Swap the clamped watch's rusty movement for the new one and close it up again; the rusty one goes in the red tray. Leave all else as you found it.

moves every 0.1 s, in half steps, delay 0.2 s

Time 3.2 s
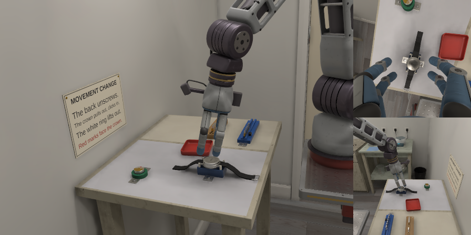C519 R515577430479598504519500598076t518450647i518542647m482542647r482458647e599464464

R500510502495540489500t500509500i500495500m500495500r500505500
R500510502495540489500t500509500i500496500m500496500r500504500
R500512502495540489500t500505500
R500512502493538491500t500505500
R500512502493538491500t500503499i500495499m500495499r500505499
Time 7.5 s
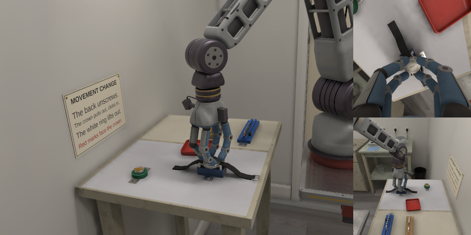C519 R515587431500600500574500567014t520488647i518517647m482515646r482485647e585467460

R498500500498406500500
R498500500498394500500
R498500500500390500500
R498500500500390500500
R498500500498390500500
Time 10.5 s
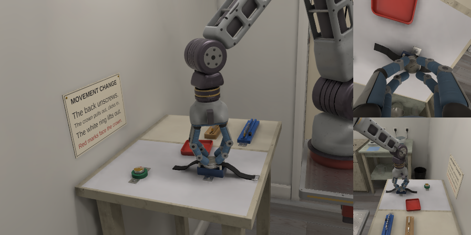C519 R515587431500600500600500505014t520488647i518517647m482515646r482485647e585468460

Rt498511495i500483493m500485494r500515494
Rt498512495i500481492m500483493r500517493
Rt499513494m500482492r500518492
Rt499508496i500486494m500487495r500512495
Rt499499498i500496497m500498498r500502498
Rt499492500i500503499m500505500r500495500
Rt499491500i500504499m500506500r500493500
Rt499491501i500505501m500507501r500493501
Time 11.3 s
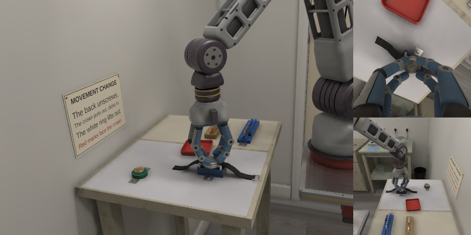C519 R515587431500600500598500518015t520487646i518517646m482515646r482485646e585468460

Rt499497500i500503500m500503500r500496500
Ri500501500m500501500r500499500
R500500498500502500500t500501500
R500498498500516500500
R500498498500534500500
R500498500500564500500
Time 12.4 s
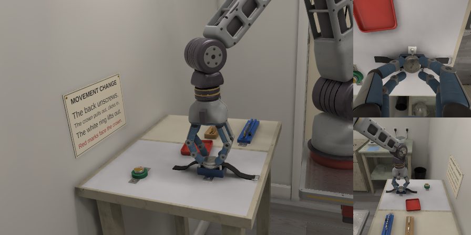C519 R515586431500600499590500456027t519479646i518521646m482521646r482478646e585467460

R500500500500606500500
R502500500500606500500
R500500502500608498500
R500500502500608498500
R500500500502606500500
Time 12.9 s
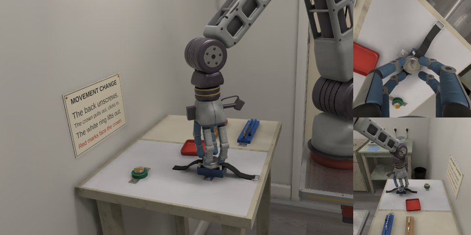C519 R515586431499600499515499401027t519479646i518521646m482521646r482478646e585467460

R502500500502606500500
R500500500500606500500
R500500502500606500500
R500500500500606500500
R502500500500606500500
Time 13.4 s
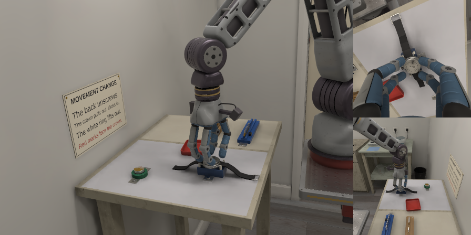C519 R515586431500600500426500432027t519479646i518521646m482521646r482478646e585467460

R502500500500608500500
R500500500500604500500
R500500500500586500500
R500500500500562500500
R500500500500534500500
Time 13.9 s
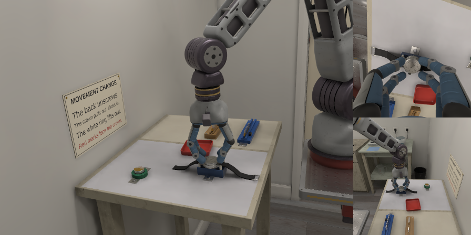C519 R515586431500600500402500522027t519479646i518521646m482521646r482478646e585467460

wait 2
R500500500500500500500
hold
Rt500501500i500499500m500499500r500501500
Rt500504500i500496500m500495500r500505500
R500502500t500504500
R500504500t500504500i500496500m500495500r500505500
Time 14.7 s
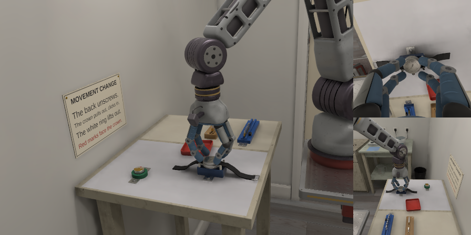C519 R515586431500600499413500549026t519479646i518521646m482521646r482479646e585467460

Rt500504500i500496500m500495500r500505500
Rt500504500i500496500m500495500r500505500
Rt500505500i500501500m500495500r500505500
Rt500505500m500499500r500501500
Rt500501500i500498500m500497499r500503499
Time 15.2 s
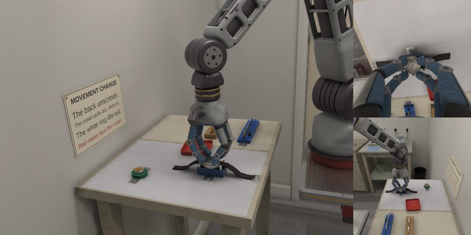C519 R515587431500600499413500549016t519485646i518517647m482515647r482484647e585467460

Rt500506497i500490497m500489496r500510496
R500502500500498500500t500510494i500483493m500482492r500517492
R500500500500484500500t500514494i500478491m500478490r500522490
R500500500500468500500t500512495i500482493m500481492r500519492
R500500498500446500500t499510496i500485494m500484493r500516493
R500500498500426500500
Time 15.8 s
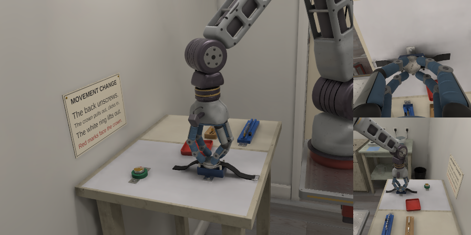C519 R515587431500600500411500545015t519486646i518517647m482515647r482485647e585467460

R500500500500412500500i500483494r500517493
R500500500500404500500t499512495i500481493m500482492r500518492
R500500498500402500500i500479492m500480491r500520491
R500500498500402500500t499514494i500479491m500479490r500521490
R500500498500402498500
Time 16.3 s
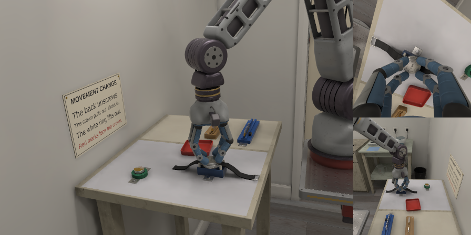C519 R515587431499600500402499480015t519486647i518517647m482514647r482485647e585467460

R500500498500400498500
R500500498500400500500
R500500498500402500500
R500500498500402500500
R500500500500400500500
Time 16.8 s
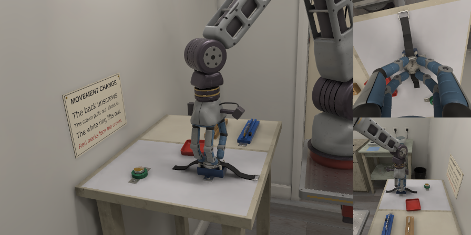C519 R515586431499600500455499411015t519486647i518517647m482514647r482485647e585467460

R500500500500400500500
R500500498500402500500
R500500498500402500500
R500498500500402500500
R500498500500400500500
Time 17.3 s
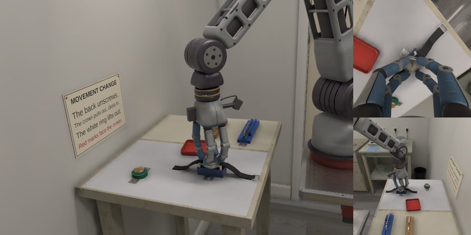C519 R515586431500600500542500409015t519486647i518517647m482514647r482485647e585467460

R500496500500400500500
R500496500500402500500
R500494500498406500500
R500494500498424500500
R500494500500448502500
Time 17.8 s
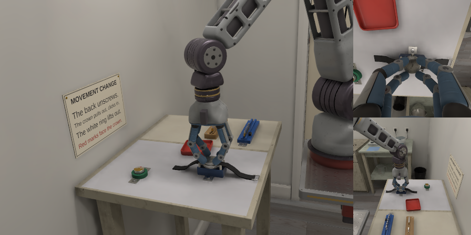C519 R515586431500600500595500468015t520487647i518517647m482514647r482485647e585468460

R500496500500472502500
Rt498509496i500484494m500486494r500515494
hold
hold
R500494500
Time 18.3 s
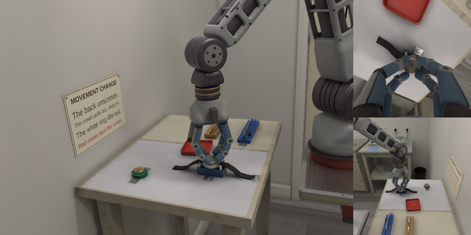C519 R515586431499600499598501518015t521486647i518518647m482513647r482486646e585467460

R502488500500502500500
R509484507500512500500
R518484515500526500500
R527488522500546500500
R531496526500564498500
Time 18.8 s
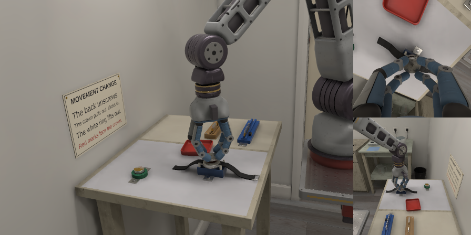C519 R516584431499600499599501515015t520486647i518518647m482513646r482487646e587467461

R534500529500572498500t498511495i500482493m500487494r500513494
R536502529502572498500t498513494i500480491m500486493r500514493
R536508529502572500500t499515494i500477490m500487494r500513494
R532520529500568500500t499516493m500488494
R525538522500548500500
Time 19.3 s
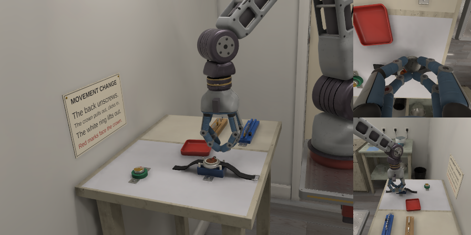C519 R524582438500600500592500461019t520484647i518519648m482506644r482494643e595464465

R516554512500526498500
R509552505500510498500t498514494i500479491m500491496r500509496
R504538503500504500500t498512495i500482493m500493497r500506497
R502520502
hold
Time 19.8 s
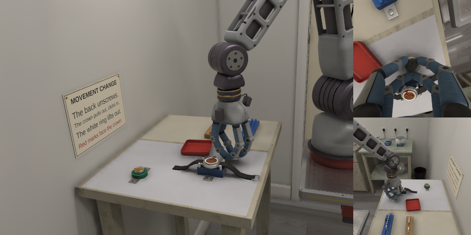C519 R530593443500600499571499430019t520484647i518519648m482506644r482494644e594465465

R500506500t499513495i500480492m500491496r500508496
Rt499515494i500478491m500489495r500510495
R500500500500500500500t499516494i500476490m500488494r500512495
hold
hold
hold
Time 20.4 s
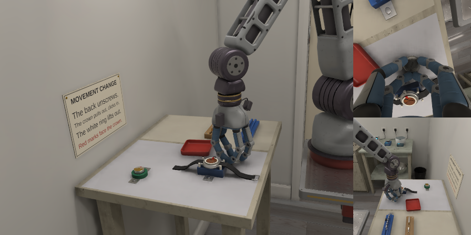C519 R530594443500600500571500429019t520484647i518519648m482506644r482494644e592465465

R500500500500500500500
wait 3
Rr500511494
Rt499513494i500479491m500491495r500508495
Rt499505497i500489495m500502499r500497499
Rt499497499i500500498m500513502r500486502
Rt499494499i500503499m500517503r500483503
Rt498495500i500505500m500514503r500482504
Rt499496500r500490502
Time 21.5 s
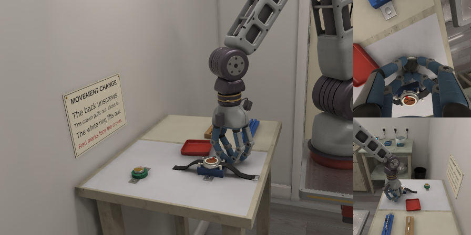C519 R530594443500600500571500429020t520482647i518518647m482509644r482492643e592465465

Rr500498501
Rt501500500i500501500m500500501r500502500
Rt500501500i500499500
Rm500499500
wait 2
R498480500500506502500
R496460499500518502500i500501500
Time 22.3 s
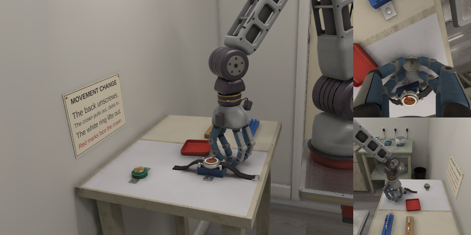C519 R530594443500600500571500429027t518478646i518521646m482522647r482478647e592465465

R490450499500542500500
R484454498500560498500
R484462498500560500500
R488472498500546500500
R494484499500526500500
